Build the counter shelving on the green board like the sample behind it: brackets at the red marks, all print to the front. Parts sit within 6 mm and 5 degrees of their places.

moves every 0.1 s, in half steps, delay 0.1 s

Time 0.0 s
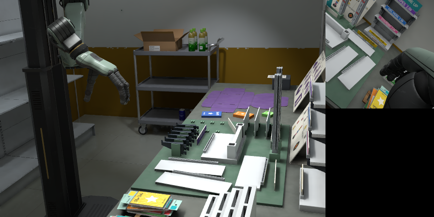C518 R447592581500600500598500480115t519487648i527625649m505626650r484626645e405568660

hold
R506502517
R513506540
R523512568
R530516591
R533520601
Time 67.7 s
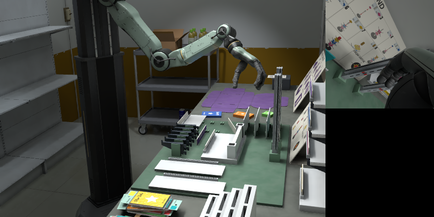C518 R587606671477583449587495451079t520503649i527599650m505602650r484601645e497589742

R568448488454488521500t500509500i500489500m500489500r500489500
R566452484454486521500t500510500i500495500m500490500r500495500
R563456481457488523500t500511500i500497500m500495500r500496500
R558460479460488520500t500511500m500497500
R549466477465488516500t500501500i500498500r500498500
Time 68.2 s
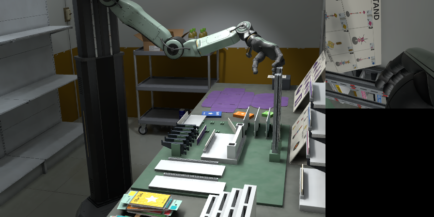C518 R605591665469549418593497463053t520518649i527589650m506590650r484590645e512575745

R541474478471490514500t500504500i500496500m500497500
R534480480477492512500t500501500i501500500m500499500
R524486484482494508500t500505500i500501500
R515492489487496504500i500502500m500501500
R510494492492498503500
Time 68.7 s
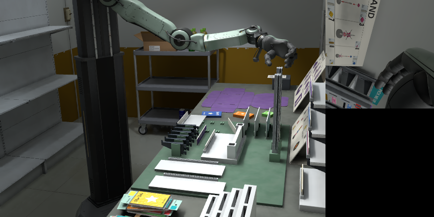C518 R613585660470527408595500469047t520522649i527589650m506588650r484590645e518567744

hold
hold
hold
R499500498
R499504498
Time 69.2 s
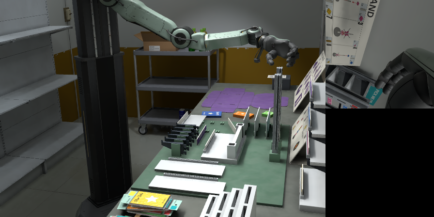C518 R614585660471526408595500470047t520523649i527589650m506589650r484590645e519566744

R499514498e500516500
R500526500e498532501
R500538500e498542501
R500546500e500544500
R500554500e500544500
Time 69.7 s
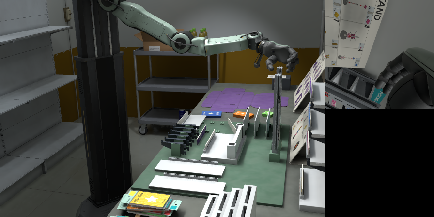C518 R614593660471526408595500470047t520523649i527589650m506589650r484590645e518574744

R500550500e500544500
R500546500e500544500
R500544500e498544501
R500544500e498544501
R500542500e500544500
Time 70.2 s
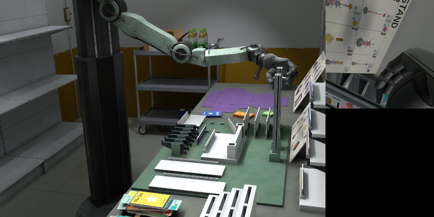C518 R614607660471526408595500470047t520523649i527589650m506589650r484590645e519586744

R500542500e500544500
R500542500e500544500
R500544500e498544501
R500542500e498544501
R500540500e498544501
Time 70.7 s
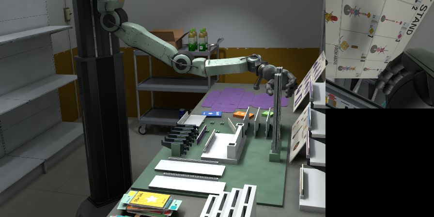C518 R614619660471526408595500470047t520523649i527589650m506589650r484590645e519599744

R498536501e498544501
R498526501e498538501
R500512500e500520500
hold
hold
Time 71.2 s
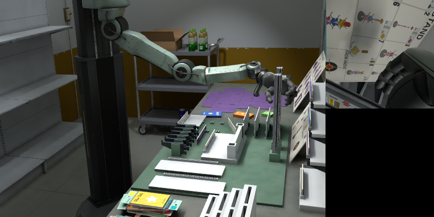C518 R614625660471526408595500470047t520523649i527589650m506589650r484590645e519606744

hold
hold
R493504479499498503500
R487506462
R486508458
R488506464
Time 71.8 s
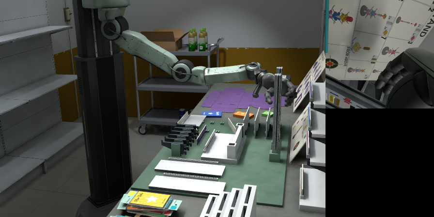C518 R612625654471525408595500470047t520523649i527589650m506589650r484590645e517607741

R491504472
R496502482
R497502492
hold
hold
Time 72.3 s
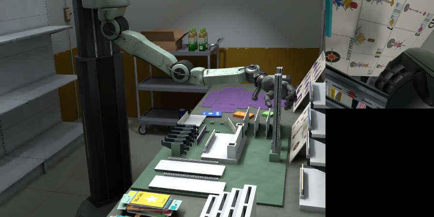C518 R610626649471525408595501470047t520523649i527589650m506589650r484590645e516607738

Rt500502500i500498500m500498500r500498500
Rt500505500i500494500m500495500r500495500
Rt500508500i500491500m500492500r500492500
Rt500510500i500490500m500490500r500490500
Rt500511500i500489500m500489500r500489500
Rt500511500i500489500m500489500r500489500
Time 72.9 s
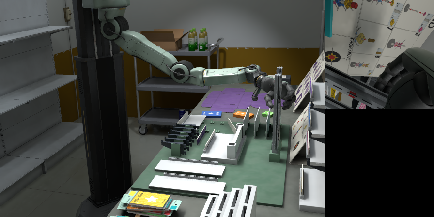C518 R610626649471525408596500470027t520532649i527578650m506579650r484580645e516607738

Rt500509500i500494500m500495500r500495500
Rt500503499i500497499m500499499r500495500
Rt501511496i500494497m500498498r500498499
Rt502518493i500489496m500496497r500497499
Rt502521493i500489496m500495498r500497499
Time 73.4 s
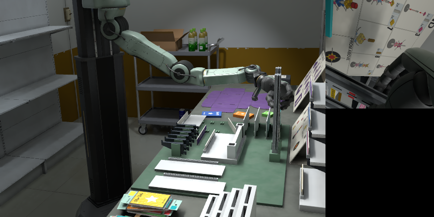C518 R610626649471525408596501470018t520536649i527573650m505573650r484572646e516607738

Rt502521493i499488496m500495498r500498499
Rr500497499
hold
hold
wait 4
R501476502
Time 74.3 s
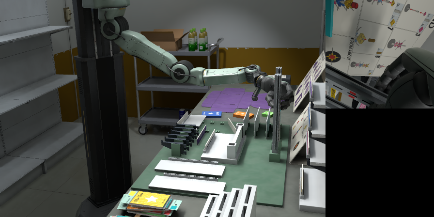C518 R610626649471525408596501470017t520537648i527573650m505573649r483572645e516607738

R500450500
R499432498
R492430496
R472446486t501520494r501497499
R451472472501500497500
